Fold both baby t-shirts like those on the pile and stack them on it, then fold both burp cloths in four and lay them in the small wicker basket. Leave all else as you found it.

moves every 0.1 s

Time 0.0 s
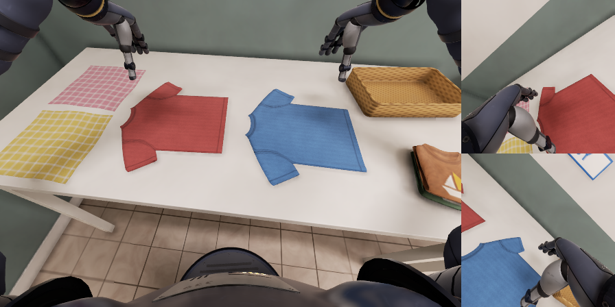C555 R564560360500600500495500600096t515488623i521606624m504606625r487607622l472604602e619555295 L445560362500600500505500400096t515512623i521394624m504394625r487393622l472396602e389550295 E497555

hold
E490498
E465493
E432487
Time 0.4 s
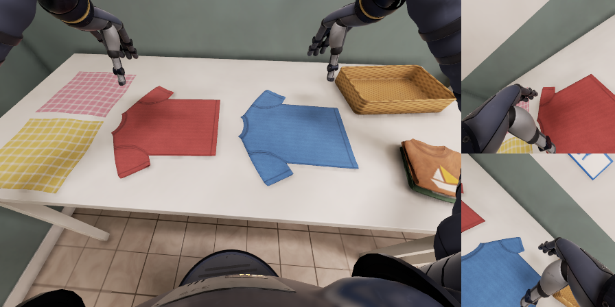C554 R553560364500600500487500599096t515488623i521606624m504606625r487607622l472604602e614556305 L435560356500600500513500401096t515512623i521394624m504394625r487393622l472396602e384550286 E492554

E401480
E381476
E378476
E393479
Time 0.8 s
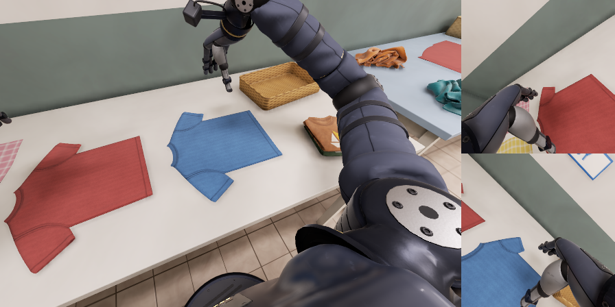C548 R484562372500600500441500581096t515488623i521606624m504606625r487607622l472604602e565557348 L383562308500600500559500419096t515512623i521394624m504394625r487393622l472396602e373552221 E464548

E423485
hold
hold
hold
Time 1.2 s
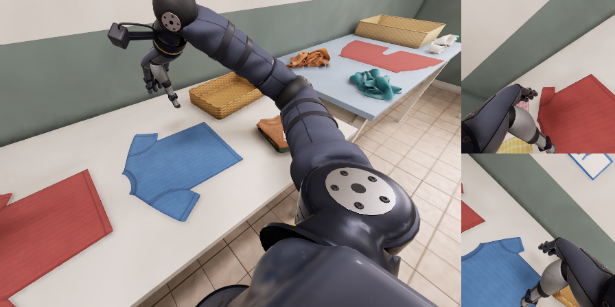C546 R456562365500600500426500567096t515488623i521606624m504606625r487607622l472604602e541558358 L371562282500600500574500433096t515512623i521394624m504394625r487393622l472396602e378553195 E452546

hold
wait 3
B500500497
B500500487
B500500471
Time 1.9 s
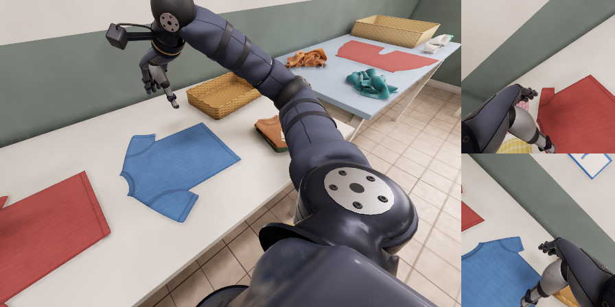C546 R455562364500600500425500567096t515488623i521606624m504606625r487607622l472604602e540558359 L370562281500600500574500433096t515512623i521394624m504394625r487393622l472396602e378553195 E452546

R502500501 B500500455
R503500502 L502499503 B500500444
B500500436
R501500500 B500500432
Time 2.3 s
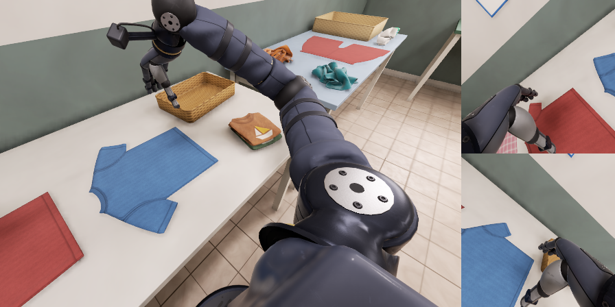C546 R456562365500600500426500567096t515488623i521606624m504606625r487607622l472604602e541558358 L371562282500600500574500433096t515512623i521394624m504394625r487393622l472396602e378552195 E452546

B500500432
B500500437
B500500445
L500500499 B500500456
